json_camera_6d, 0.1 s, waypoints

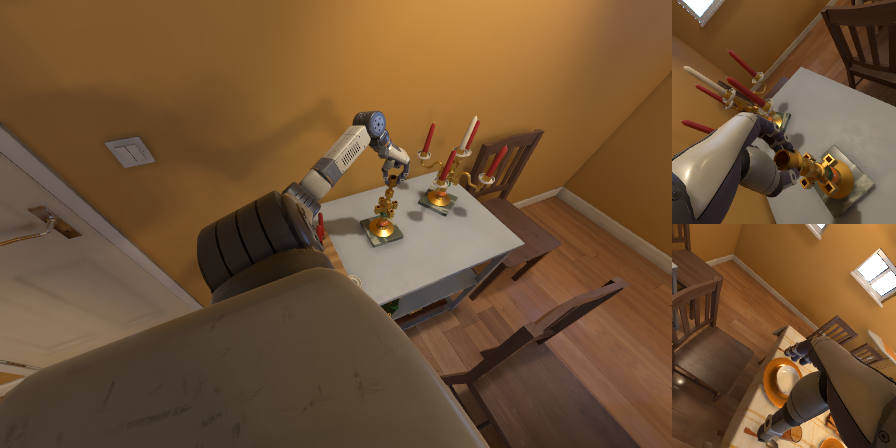R 557 378 47, 0 64 77, 92 -31 26, 96, tips 15 -12 123, 21 106 124, 4 106 125, -13 107 122, -28 104 102. L 195 -153 824, -1 64 77, -99 10 -10, 23, tips 17 -27 124, 23 -64 125, 6 -66 125, -10 -41 58, -22 -41 53. Base. Head 66 50. Camera 1600, 0 -64 -77
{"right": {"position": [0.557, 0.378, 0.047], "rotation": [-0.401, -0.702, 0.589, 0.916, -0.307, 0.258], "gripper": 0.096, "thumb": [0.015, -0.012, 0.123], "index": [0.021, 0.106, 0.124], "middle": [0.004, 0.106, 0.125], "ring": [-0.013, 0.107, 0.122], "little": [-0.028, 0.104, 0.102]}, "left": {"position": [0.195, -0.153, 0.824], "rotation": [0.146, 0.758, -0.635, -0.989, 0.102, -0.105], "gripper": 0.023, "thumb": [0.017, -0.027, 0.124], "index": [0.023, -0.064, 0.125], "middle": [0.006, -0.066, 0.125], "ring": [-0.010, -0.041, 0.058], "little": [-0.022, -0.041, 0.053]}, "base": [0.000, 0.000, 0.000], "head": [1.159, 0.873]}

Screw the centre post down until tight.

{"right": {"position": [0.558, 0.378, 0.047], "rotation": [-0.401, -0.702, 0.589, 0.916, -0.307, 0.258], "gripper": 0.096, "thumb": [0.015, -0.012, 0.123], "index": [0.021, 0.106, 0.124], "middle": [0.004, 0.106, 0.125], "ring": [-0.013, 0.107, 0.122], "little": [-0.028, 0.104, 0.102]}, "left": {"position": [0.196, -0.154, 0.825], "rotation": [-0.509, 0.656, -0.557, -0.861, -0.392, 0.326], "gripper": 0.008, "thumb": [0.014, -0.034, 0.122], "index": [0.023, -0.062, 0.124], "middle": [0.006, -0.062, 0.124], "ring": [-0.010, -0.042, 0.058], "little": [-0.021, -0.041, 0.052]}, "base": [0.000, 0.000, -0.001], "head": [1.157, 0.872]}
